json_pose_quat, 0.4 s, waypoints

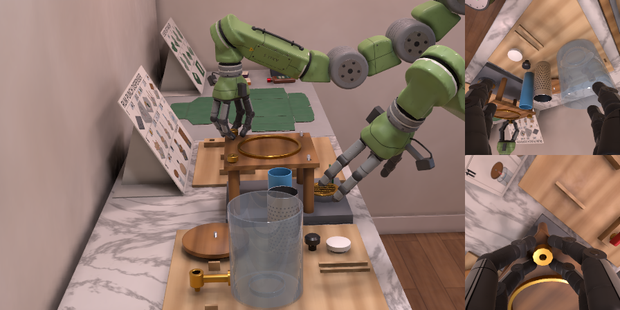R 653 -249 173, 0 0 -100, -87 -50 0, 15, tips 18 -16 147, 18 15 147, -18 16 147, -18 -16 147. L 513 273 242, 33 -47 -82, 82 57 0, 126, tips 18 74 146, 18 -74 147, -18 -74 147, -18 74 146. Base. Camera 904 1312 697, -15 -93 -35, -98 17 -4
{"right": {"position": [0.653, -0.249, 0.173], "rotation": [0.000, 0.865, -0.502, -0.001], "gripper": 0.015, "thumb": [0.018, -0.016, 0.147], "index": [0.018, 0.015, 0.147], "middle": [-0.018, 0.016, 0.147], "ring": [-0.018, -0.016, 0.147]}, "left": {"position": [0.513, 0.273, 0.242], "rotation": [0.266, 0.443, 0.845, -0.139], "gripper": 0.126, "thumb": [0.018, 0.074, 0.146], "index": [0.018, -0.074, 0.147], "middle": [-0.018, -0.074, 0.147], "ring": [-0.018, 0.074, 0.146]}, "base": [0.000, 0.000, 0.000]}

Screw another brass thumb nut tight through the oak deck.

{"right": {"position": [0.652, -0.249, 0.173], "rotation": [-0.004, 0.860, -0.511, -0.001], "gripper": 0.000, "thumb": [0.018, -0.008, 0.147], "index": [0.018, 0.006, 0.147], "middle": [-0.018, 0.009, 0.147], "ring": [-0.018, -0.008, 0.147]}, "left": {"thumb": [0.018, 0.073, 0.147]}}
